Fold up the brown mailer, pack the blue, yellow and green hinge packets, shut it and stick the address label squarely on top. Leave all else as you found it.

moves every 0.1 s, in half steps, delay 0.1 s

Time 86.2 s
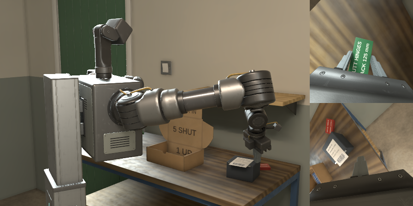C509 R600609598516592537543528414000e574526516 L472622772500598521600501495055e415540747

R499498513 L514498500e516496501 B497500509
R497500511500498500500 L518498501500502500500 B497500511
R497498511500498500500 L525496499500504500500 B496500513
R499500510500498500500 L535498498 B496500515
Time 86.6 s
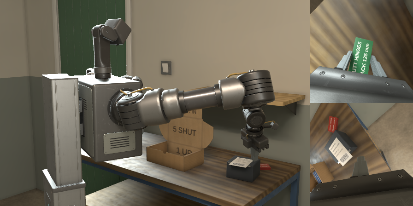C509 R599609605514592538546528416000e575526522 L469622772500598521600501496055e413539746

R497500509500498500500 L542498499500504500500 B495500516
R499500507 L548498499500506500500 B495500518
R499500507500498500500 L552496498500508500500 B494500519
R499498507 L556496496500508500500 B494500521
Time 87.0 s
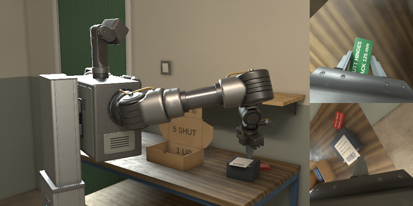C509 R595609614512592538551528419000e577526530 L467622773499598521600501497055e412538744

R499498507 L562498496500508500500 B493500522
R497500506500498500500 L564498497500508497500 B493500522
R499500504 L568498496500508497500 B493500523
L571496496500508500500 B493500524
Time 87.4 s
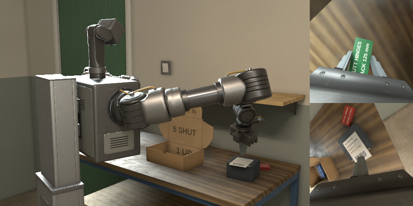C509 R590609624508592539558528423000e578526540 L466622773500598521600501498055e411538741

R500500503 L573496496500510500500 B493500524
L573498496500510500500 B493500523
L575498494500510500500 B493500524
L576496496500510500500e573490490 B493500523
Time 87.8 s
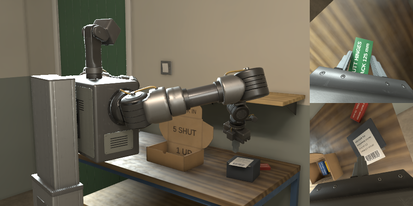C509 R584609634506592540563528427000e578526549 L465622773499598520600501499055e412537737

R500498497 L575496494500510500500 B493500523
L573496496503508500500 B493500522
R501500496 L569498494501508499500 B494500521
R501500493 L568498496500510500500 B494500519
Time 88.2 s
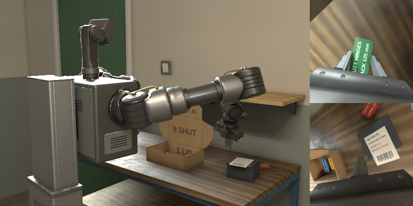C509 R578609642503592540568528432000e578526557 L465622773499598521600501499055e414537732

R503500491500502500500 L565498496500510500500 B495500518
R503500491 L564498494500508500500 B495500516
R504500493 L556496493500506500500 B496500515
R504500493500502500500 L552496495500506500500 B496500513
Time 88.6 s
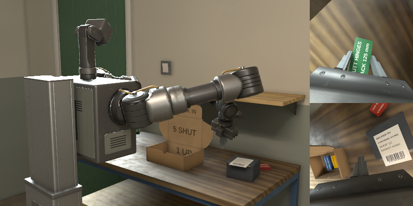C509 R573609648501592540571528435000e577526561 L467622773499598520600501498055e418538727

R503498491 L545496496500506500500 B496500512
R503498491 L540498496500506500500 B497500509
R504498490500502500500 L534498494 B498500507
R507500487 L530498495501504499500 B499500504
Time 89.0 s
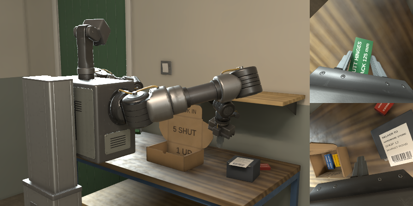C509 R571609649500592540572528437000e577526563 L468622773500598520600501497055e422539723

R507502487500502500500 L524498495 B499500502
R505500489 L517496497500504500500
R501500490500502500500 L513496495
R501500493 L508496497
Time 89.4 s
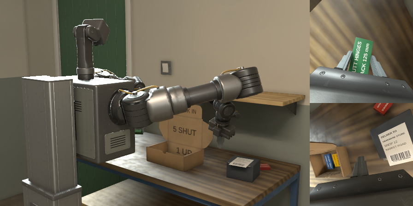C509 R572609648501592540572527436000e578526561 L472622772500598521600501495055e425539721

R501500496 L503498497
hold
hold
hold
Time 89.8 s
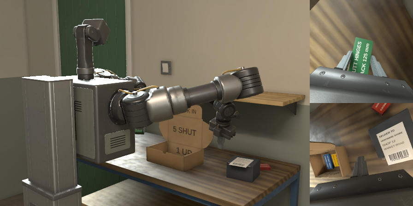C509 R572609647501592540571527436000e578526561 L473622772500598521600501495055e426539721

L496484452493518504500
L497470405487534510500e465452508
L502464383486542509500e470434502
L509470381489540506500e480444498
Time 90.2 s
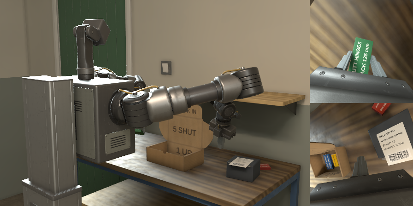C509 R572609647501592540571527436000e578526561 L472619760499599516598504479055e420531722

L523476381492536500500e486462497
L537482386496534496500e496474496
L546486397501530493500e510482493
L553488404505526489500e517488491
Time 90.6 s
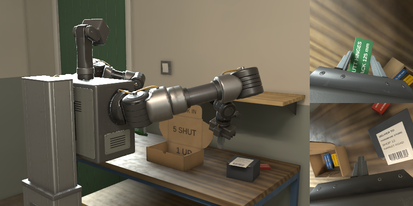C509 R572609647501592540571527436000e578526561 L479614734504599512588502452055e419525721

L552494420508518489500e524494490
L547496437508514489500
L547498445510512490500
L547500448511510488500
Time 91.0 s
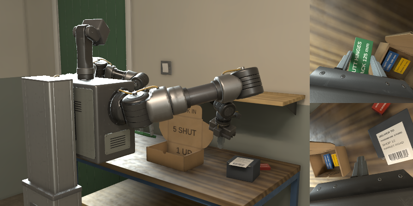C509 R572609647501592540571528436000e578526561 L489613720513598517582499443055e425524719

L547500451511510488500
L550500454514508488500
L550500457514508488500
L549502458514506488500
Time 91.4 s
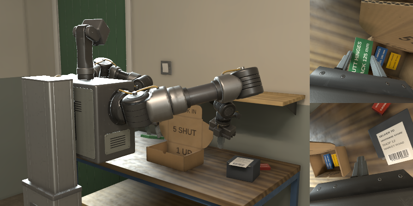C509 R572609647501592540571527436000e578526561 L500614710523594526578498437055e434525715

L549502461514506488500
L552504461517506488500e557500463
L561504456517504488500
L570504448517504488500
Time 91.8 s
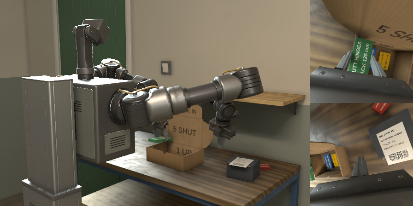C509 R572609647501592540571527436000e578526561 L512615701532588535575499434055e446526708

L571506443513502493500
L565504443
L537502464
L512498487
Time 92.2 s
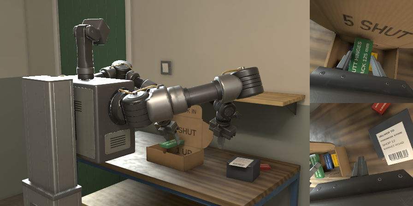C509 R572609647501592540571528436000e578526561 L524616691535585540575500434055e459529697

hold
hold
L499498499
hold
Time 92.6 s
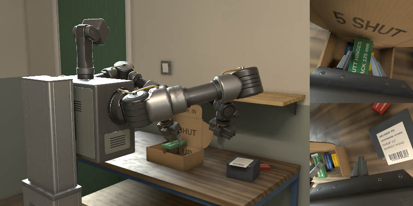C509 R572609647501592540571527436000e578526561 L525616691535585540575500434055e459529697

hold
L497498500
hold
hold
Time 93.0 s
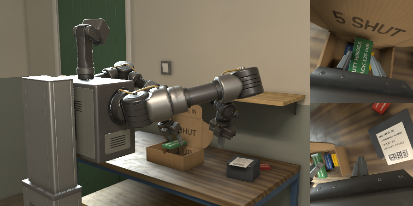C509 R572609647501592540571528436000e578526561 L525616691535585540575500434055e459529697

hold
L500532500
L500566500
L499578501
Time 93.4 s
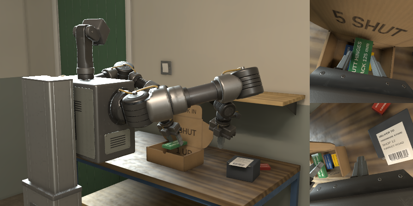C509 R572609647501592540571528436000e578526561 L525621691535585540575500434055e460534697

L500568503e508544497
L500550500
L499530499500502500512
L499512499
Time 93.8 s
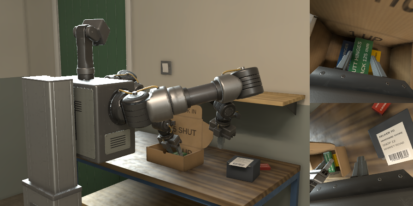C509 R572609647501592540571528436000e578526561 L525634691535585540575500434055e461542696

hold
hold
L500498500
L499490499
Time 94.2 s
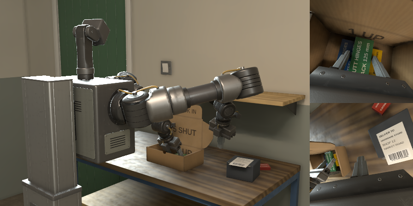C509 R572609647501592540571528436000e578526561 L525635691535585539574500433067e461542696

L499478499
L499458501
L500438500
L500428500
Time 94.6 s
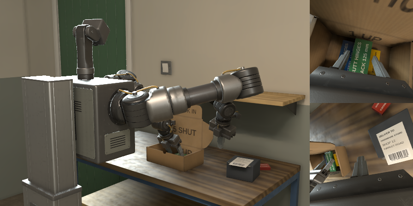C509 R572609647501592540571528436000e578526561 L525629691535585539574500433067e460536697

L499430499
L500456500
hold
hold
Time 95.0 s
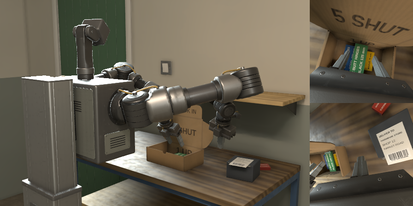C509 R572609647501592540571528436000e578526561 L525617691535585539574500433067e458530697

L499500501
R497498503504498501500 L497492500497498497477
R490484519520486511500 L491450497483494481500
R485468536540476522500 L486406497467490462460e407460574
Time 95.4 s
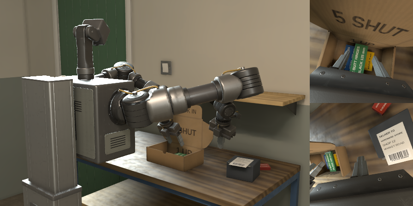C509 R571609648499591542572530438000e578528558 L524616691537585538575497434058e455528700

R484458546551470524500 L482382499458488451471e376456586
R485456550554468524500 L482376499457488450464
R497460561549472522500 L489376506458488451500
R508468569540476519500 L498378517459488456500
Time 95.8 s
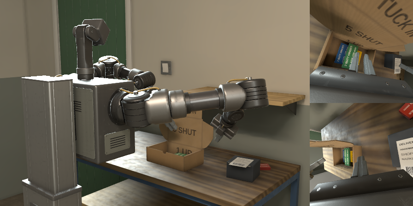C509 R569601657473569567574559469000e581539549 L521592690562576519572455447001e429522716

R517484572523486511500 L511386532464490463500
R524496565 L522392543471492467500
R515498539 L531412552478494474500e454508517
R506500514501500501500 L538432556481496479500e475508509
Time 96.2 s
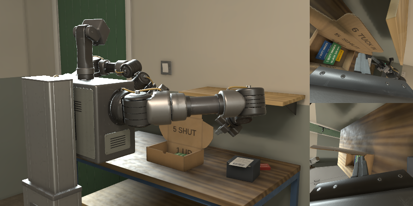C509 R572598671463557573572567484000e580542559 L524568698579561508559427466000e414523722

L544466553490498487500
L542500546497498494500
L526522528
L509528511
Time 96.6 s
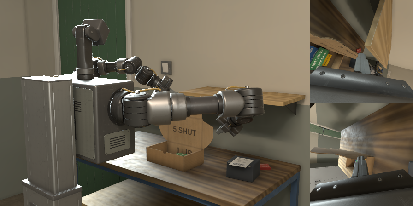C509 R573598671462557573572568484000e580543559 L532563708583555505554421472000e415526723

L496520499
L491512492
L487514488
L484516485
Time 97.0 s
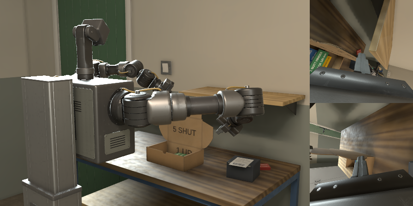C509 R572598671463557573572568484000e580543559 L531566707584554506553420472000e414528724

L480520481
L475524474
L470536468
L468552467
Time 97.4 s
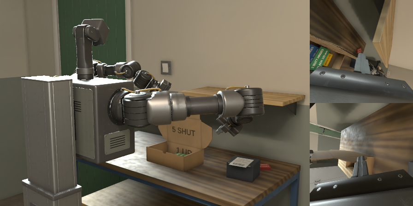C509 R572598671463557573572568484000e580543560 L527567703584553506553420472000e411529724

L474570472e494524506
R504504504 L483584483
L493576493
L497568497
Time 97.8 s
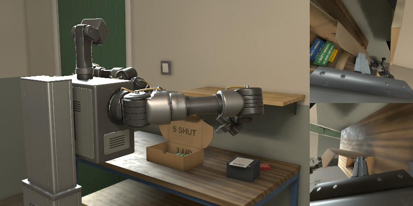C509 R573598671463557573572568484000e580543559 L522578697584554505554420472000e410535726

L502560504
L502554507
L480540506
L451528502501502501500
